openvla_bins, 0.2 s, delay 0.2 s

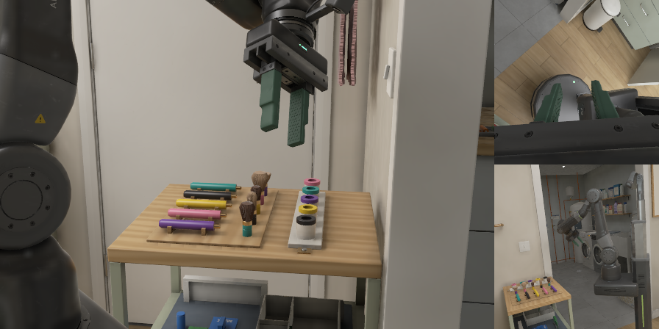R 43 -44 717, -8 91 -41, -68 -35 -64, 38. Base. Camera 416, 0 -97 -25

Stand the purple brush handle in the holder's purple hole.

117 130 165 149 114 141 89 128 128 128
